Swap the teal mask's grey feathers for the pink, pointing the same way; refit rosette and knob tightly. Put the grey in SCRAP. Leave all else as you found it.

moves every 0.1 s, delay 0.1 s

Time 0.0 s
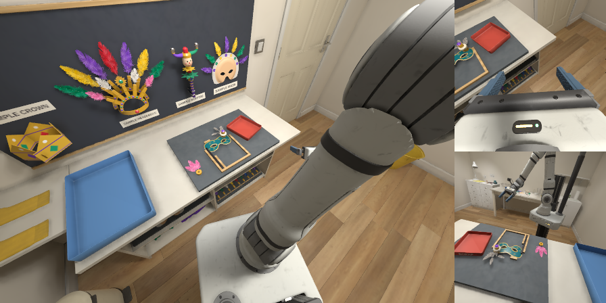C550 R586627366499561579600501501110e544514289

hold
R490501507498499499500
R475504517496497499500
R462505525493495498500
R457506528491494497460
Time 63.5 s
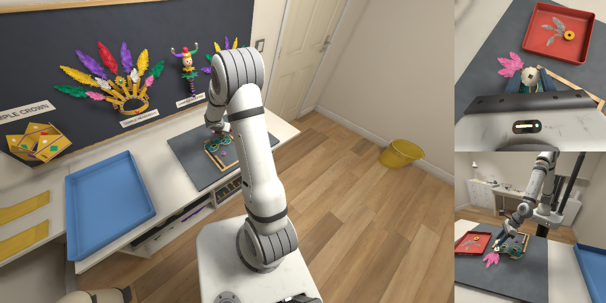C550 R496654427522579558594500465040e504535337

R497506507
R499502502
hold
hold
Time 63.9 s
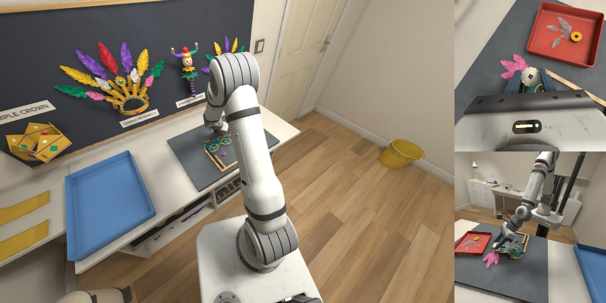C550 R495657430522579558594500465040e503538340

hold
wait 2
R500501501500501500500
R501503502
R501506501
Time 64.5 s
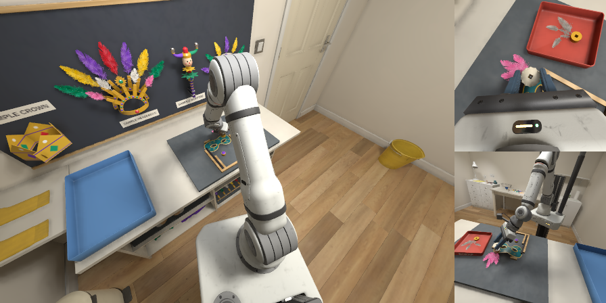C550 R495657430522579558593500464040e503539341

R500508500
R500509500
R500509500
R500508500
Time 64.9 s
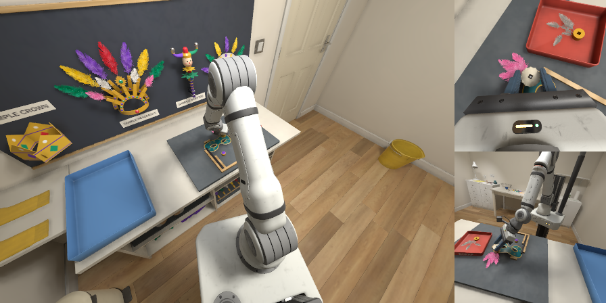C550 R495660430522579558593500464040e502540342

R500505500
R500502500
hold
hold
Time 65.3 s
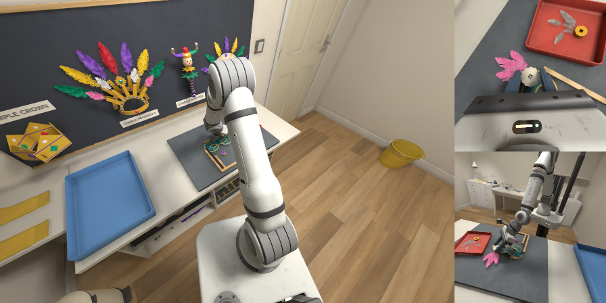C550 R495662430522579558593500464040e502542344

R500500500500500500514
hold
hold
hold
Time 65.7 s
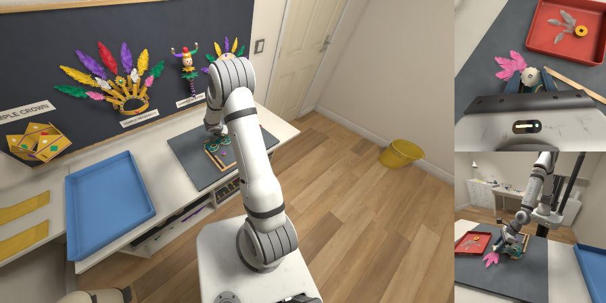C550 R495662430522579558593500464047e501542344

hold
hold
R500499499
R500495499
R500490500
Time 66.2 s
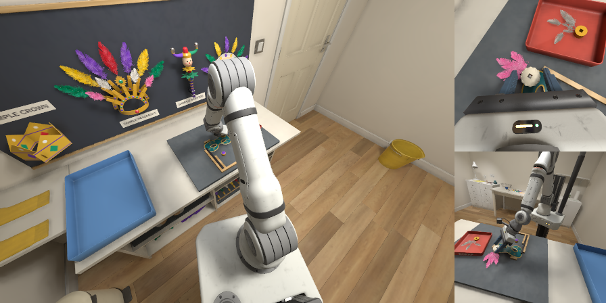C550 R495662430522579558593500464054e502542344

R500488500
R500487498499500500500
R500486488495498501500
R500484477491497503488
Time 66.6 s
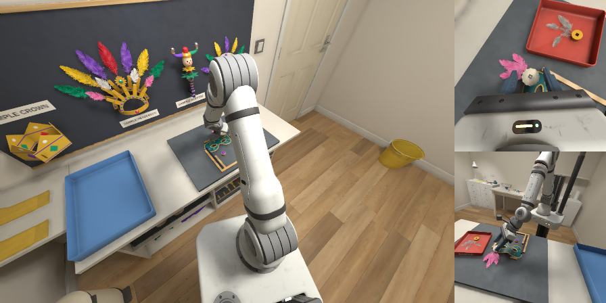C550 R495657429522579557594500465054e502539341

R501488471488497503500
R501494471486497503500
R500499472486496504500
R501500472486496504500
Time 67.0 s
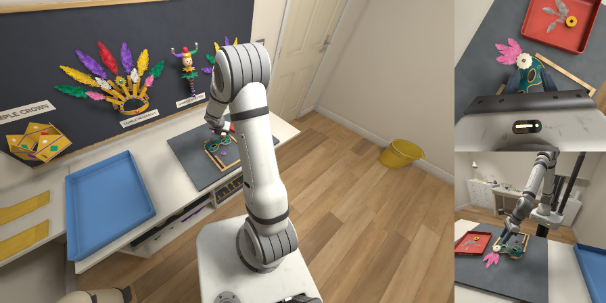C550 R495653418515589543595498469042e506532334

R501500470485496504500
R500502469484495504500
R499505469483495504500
R499508469484495504500
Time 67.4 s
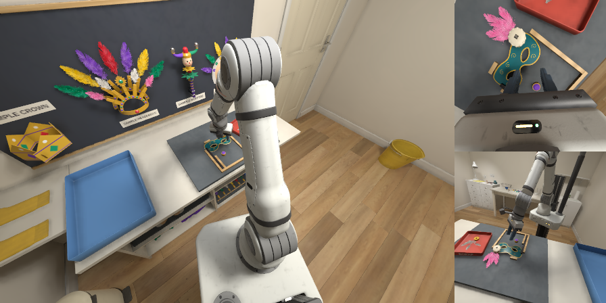C550 R495654405508597524597498476042e510529331

R500512472485496505500
R501516475487497504500
R500517483490497503500
R499515489493498502500
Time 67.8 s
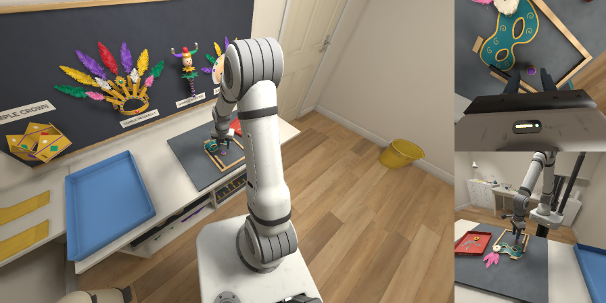C550 R495659394501600504598500481042e511530332

R500509495
R501503498499500500500
hold
hold
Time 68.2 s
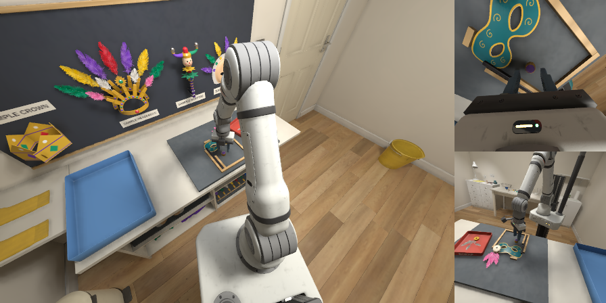C550 R495662392500600500598500482042e511532335

hold
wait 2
R500509500
R500517500
R500518500500501500500
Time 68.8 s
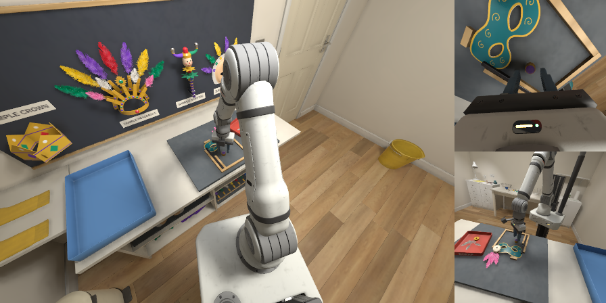C550 R495665392500600500598500482042e511532336

R500513500
R500508500
R500505501
hold
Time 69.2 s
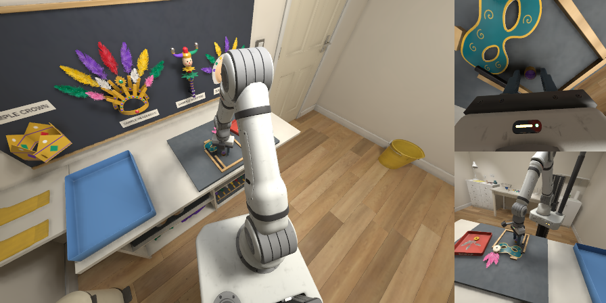C550 R495670392500600500598500482042e510536339

hold
R500500499500500500472
hold
hold
hold
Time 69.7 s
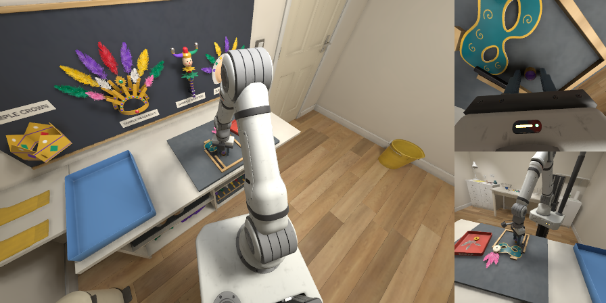C550 R495670392500600500598500482035e509536340

hold
hold
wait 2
R500497500
R500491501
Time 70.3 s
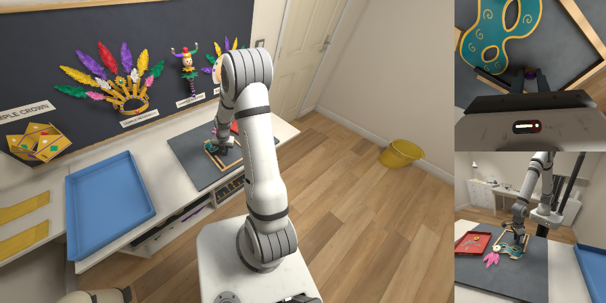C550 R495670392500600500598500482025e509536340

R500476503500499500500
R500462507500498500500
R500458519500497500500
R499464533500497500500
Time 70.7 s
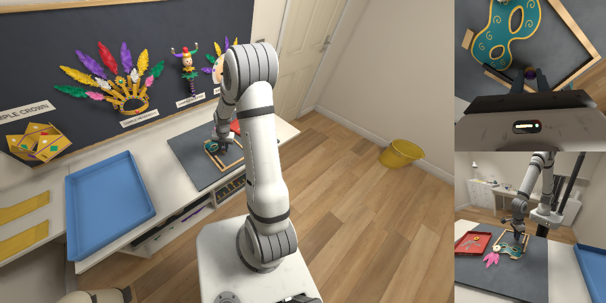C550 R495661394500600500599500483025e511532335

R498479547500497500500
R498492552500497500500
R498499549500497500500
R499500542500497500500
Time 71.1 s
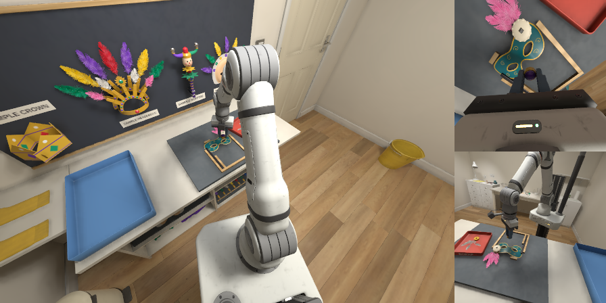C550 R494651411500600500599500487025e512535340

R499500531
R499500522
R499499512
hold
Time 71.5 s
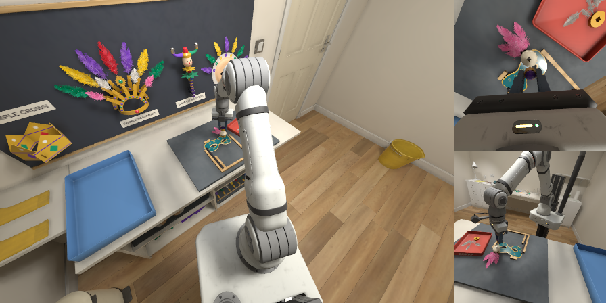C550 R494651425500600499600500490025e511543348

hold
hold
hold
R500500500
hold
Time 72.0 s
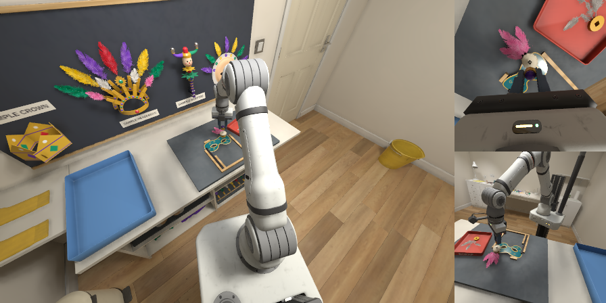C550 R494651426500600500600500490025e511544349

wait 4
R500507502
R501513503
R501516504
R500513503
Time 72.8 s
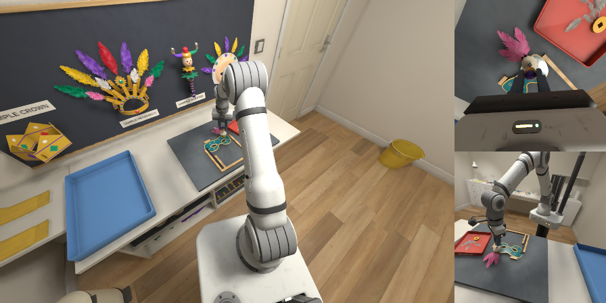C550 R494655427500600500600500490025e511545350

R500508502
R500506501
R501505501
R500506500
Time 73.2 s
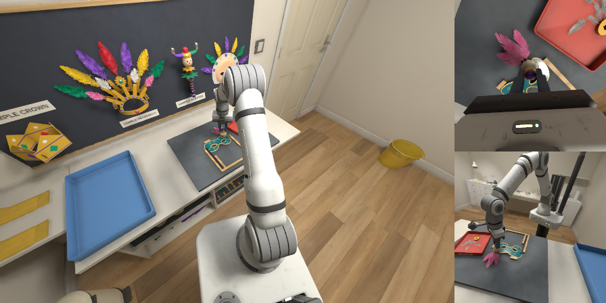C550 R494658428500600500600500490025e510548352

R500506500
R500505499
R500503500
hold
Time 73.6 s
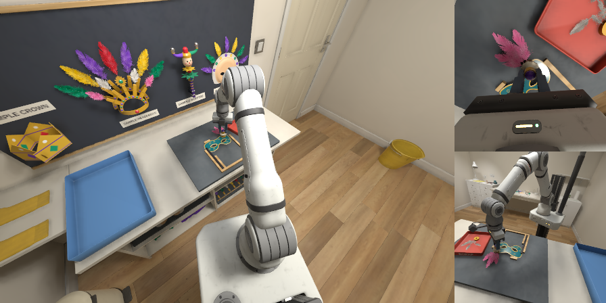C550 R494661428500600500600500490024e510549353

hold
R500501500500523500500
R500501500500546500500
R500501500500557500500
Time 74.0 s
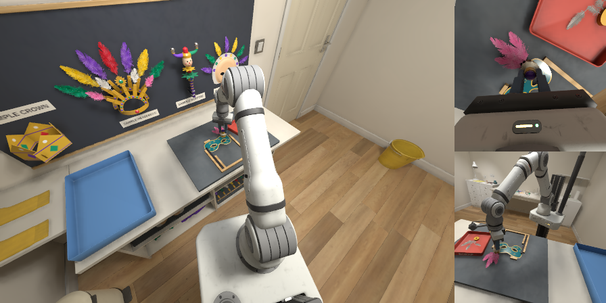C550 R494661428500600500595500469025e510549353

R500501500500558500500
R500501500500558500500
R500501500500558500500
R500501500500558500500
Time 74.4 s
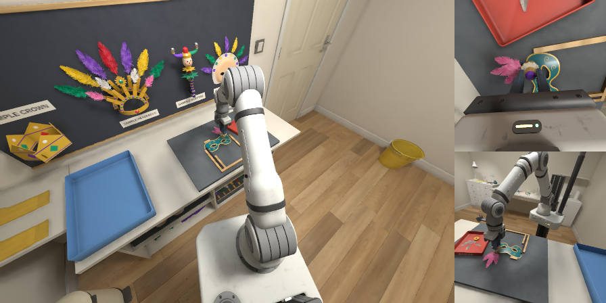C550 R494661428500600500532500405025e510549353

R500501500500558500500
R500501500500558500500
R500501500500558500500
R500501500500559500500
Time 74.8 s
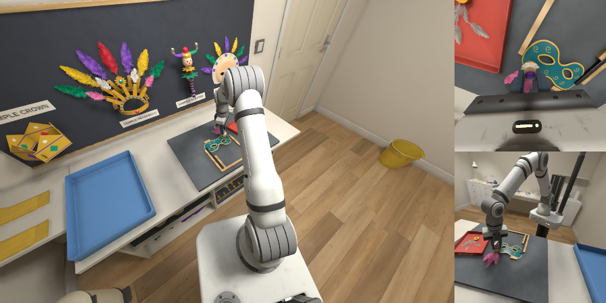C550 R494661428500600500460500408025e510549354

R500501500500559500500
R500501500500558500500
R500501500501558500500
R500501500501558500500
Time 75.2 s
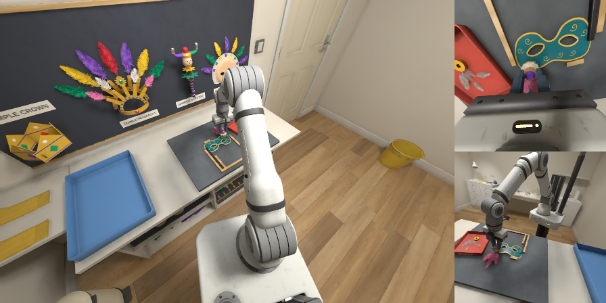C550 R494661428500600500405500468025e510549354

R500501500500558500500
R500501500500558500500
R500501500500558500500
R500501499500558501500
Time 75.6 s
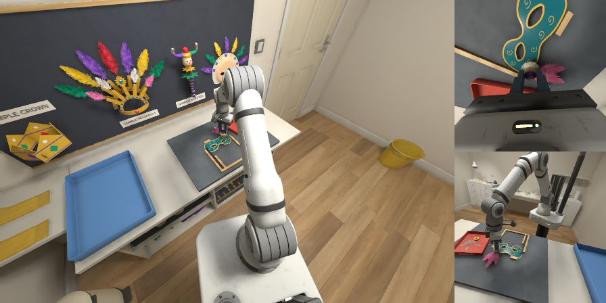C550 R494661428500600500413500549025e510549354

R500501499500558501500
R500501499500558500500
R500501500500558500500
R500501500500558500500
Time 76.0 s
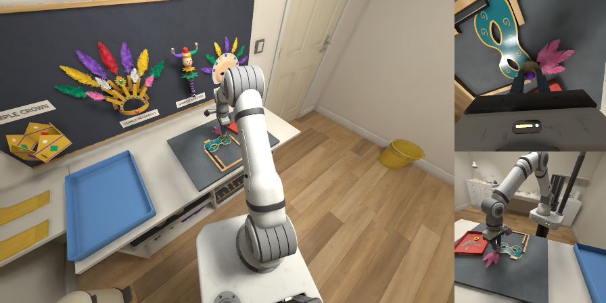C550 R494661428500600500479500598025e510549353

R500501500500558500500
R500501500501558500500
R500501500501554500510
R500501500500534500500
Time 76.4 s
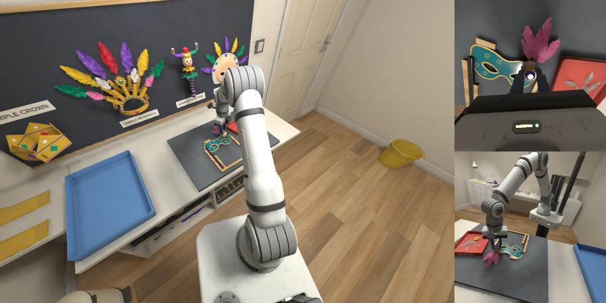C550 R494661428500600500565500576028e510549354

R500501500500513500500
hold
R500499500500496500500
R500499500500477500500
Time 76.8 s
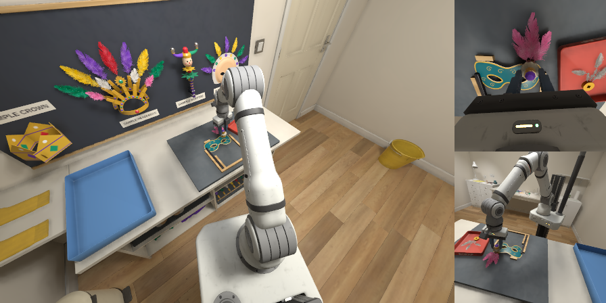C550 R494661428500600500573500568035e510549354

R500500500500456500500
R500500499500444500500
R500499500500442500500
R500499500500442500500
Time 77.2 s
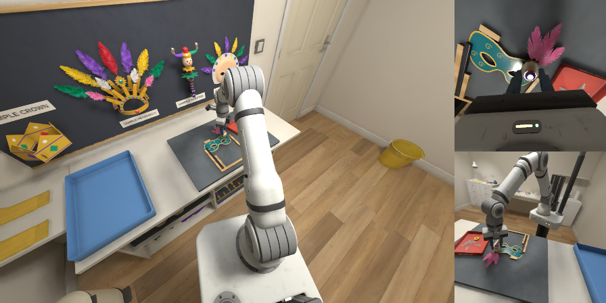C550 R494661428500600500519500598035e510549354

R500500500500442500500
R500500500500442500500
R500500500500443500500
R501499500500443500500
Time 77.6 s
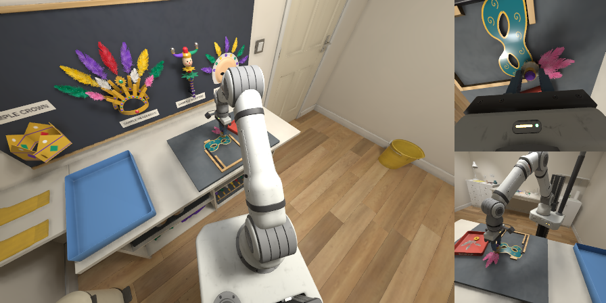C550 R494661428500600500440500580035e510549353

R501499499500442500500
R500500500500442500500
R500500500500442500500
R500500500500442500500
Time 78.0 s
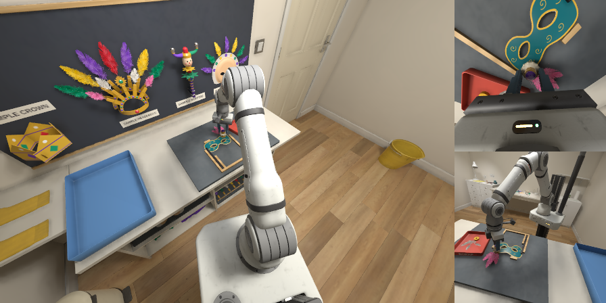C550 R494661428500600500400500509035e510549353

R500499500500442500500
R500500500500443500500
R500500500500443499500
R500500499500442499500
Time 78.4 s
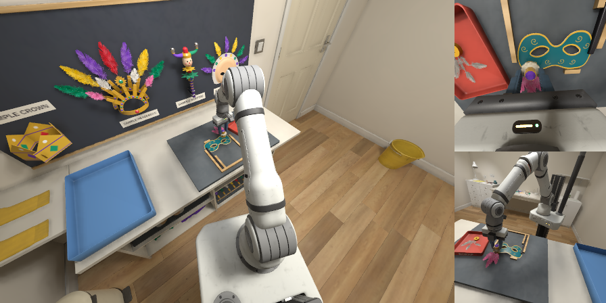C550 R494661428500600500426500432035e510549353

R500499499500442500500
R500500500500442500500
R500500500500442500500
R500500500500442500500
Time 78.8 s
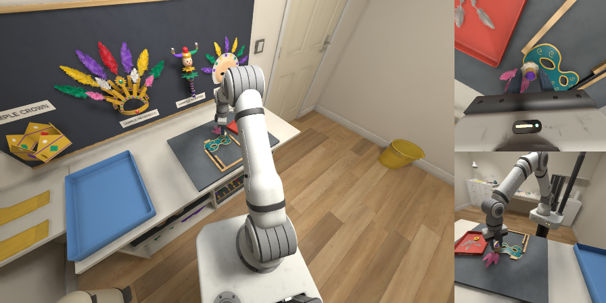C550 R494661428500600500512500401035e510549353

R500499500500443500500
R500499500500443500500
R500500500500446500500
R500500500500465500500
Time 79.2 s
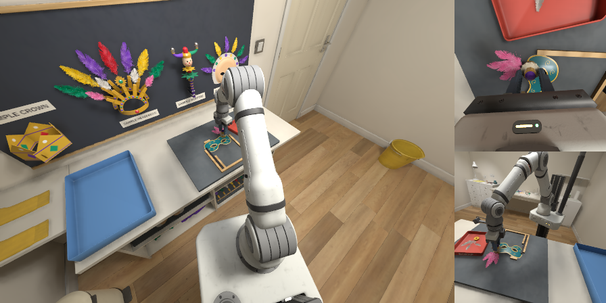C550 R494661428500600500575500434035e510549353

hold
R500500499500498500500
R500500499500500500480
R500499500
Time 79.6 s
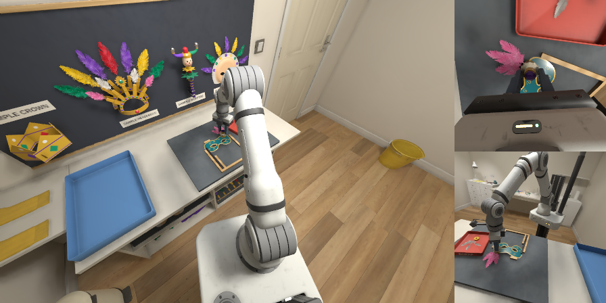C550 R494661428500600500587500451035e510549354

hold
hold
R500500500500504500500
R500500500500523500500
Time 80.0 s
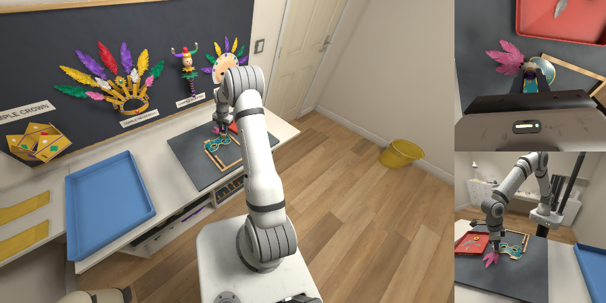C550 R494661428500600500587500450025e510549353

R500500500500544500500
R500500499500555500500
R500500499500558500500
R500500500500558500500
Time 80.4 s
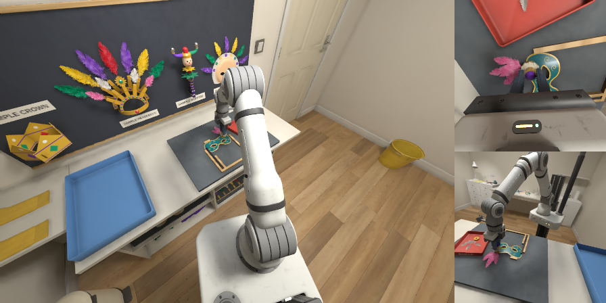C550 R494661428500600500541500409024e510549354

R500500500500558500500
R500500500500558500500
R500500500500558500500
R500500500500558500500
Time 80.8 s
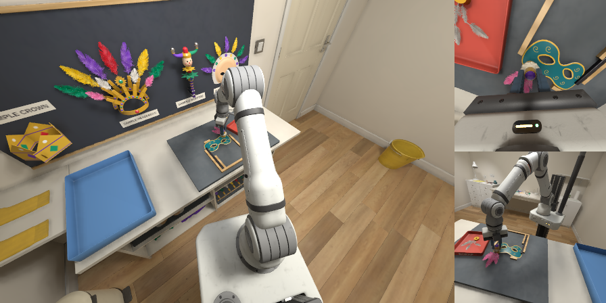C550 R494661428500600500460500409024e510549354

R500500500500558500500
R500500499500557500500
R500500499500557500500
R500500500500558500500
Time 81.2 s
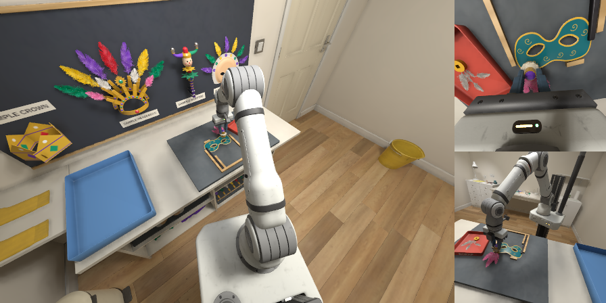C550 R494661428500600500405500468024e510549354

R500500500500558500500
R500500500500558500500
R500500500500558500500
R500500500500558500500
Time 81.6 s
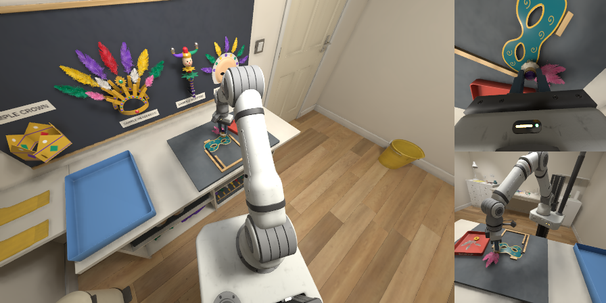C550 R494661428500600500413500550024e510549354

R500500500500558500500
R500500500500558500500
R500500500500558500500
R500500500500558500500
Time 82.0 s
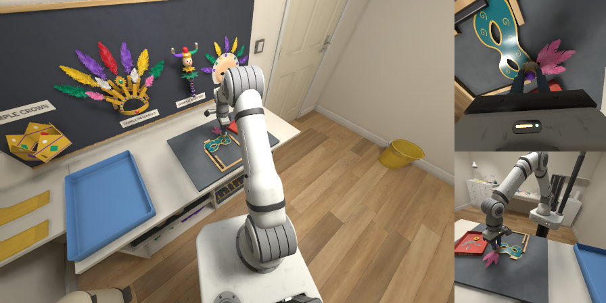C550 R494661428500600500479500598024e510549354

R500500500500558500500
R500500500500557500500
R500500500500554500500
R500500499500535500500
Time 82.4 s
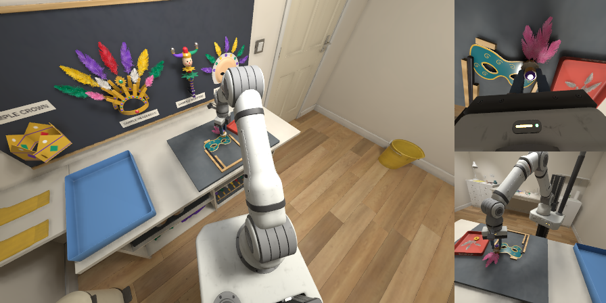C550 R494661428500600500558500582024e510550354

hold
R500499500500502500500
hold
R500500500500500500510
hold
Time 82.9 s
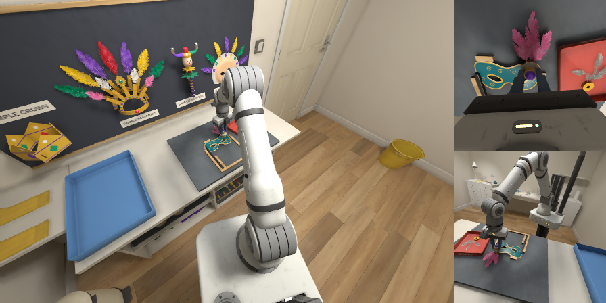C550 R494661428500600500574500568024e510549354

hold
hold
R500499500500496500500
R500499500500477500500
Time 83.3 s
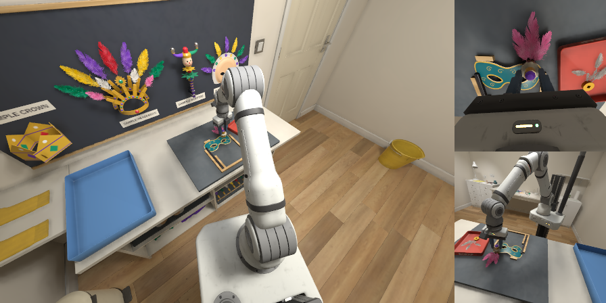C550 R494661428500600500573500568034e510549354

R500499500500456500500
R500500499500444500500
R500500499500442500500
R500500500500442500500
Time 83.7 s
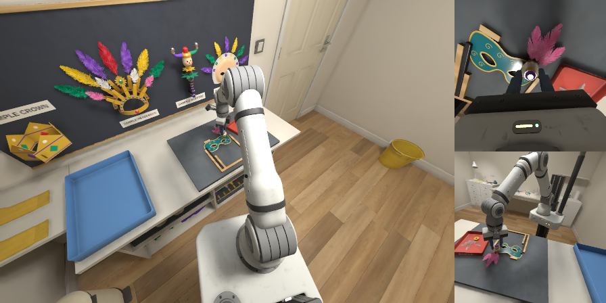C550 R494661428500600500509500600034e510549353

R500500500500442500500
R501500500500443500500
R501499500500443500500
R500499500500442500500
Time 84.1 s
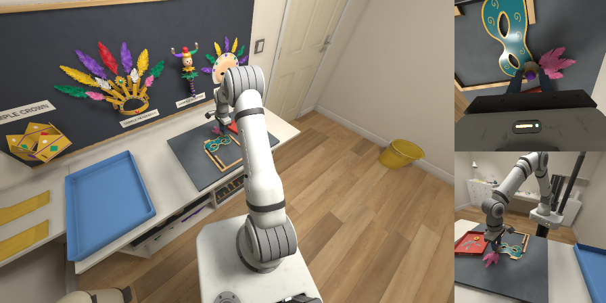C550 R494661428500600500440500580034e510549353

R500500500500442500500
R500500500500442500500
R500500500500442500500
R500500500500442500500
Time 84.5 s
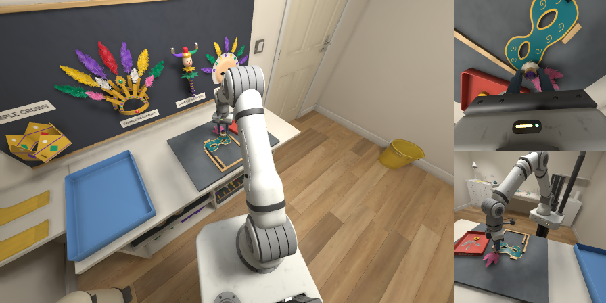C550 R494661428500600500400500509034e510549353

R500500500500443499500
R500500500500443499500
R500499499500442500500
R500499499500442500500
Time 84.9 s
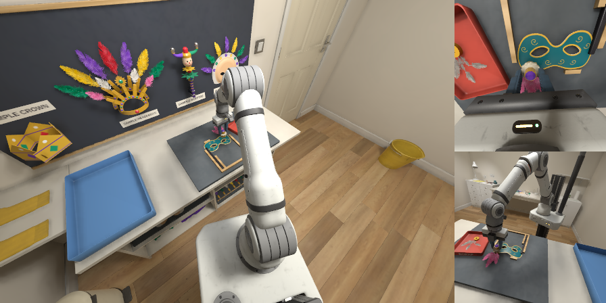C550 R494661428500600500427500432034e510549354

R500499500500442500500
R500500500500442500500
R500500500500442500500
R500500500500442500500
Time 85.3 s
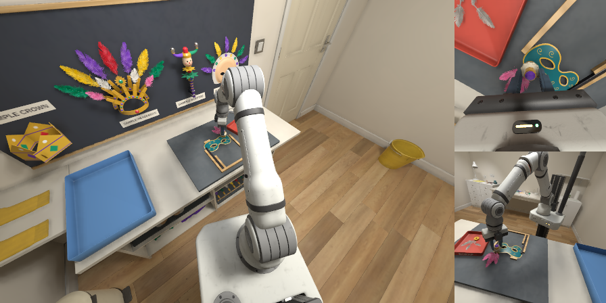C550 R494661428500600500502500400034e510549353

R500500500500442500500
R500500500500443500500
R500500499500447500500
R500500499500465500500
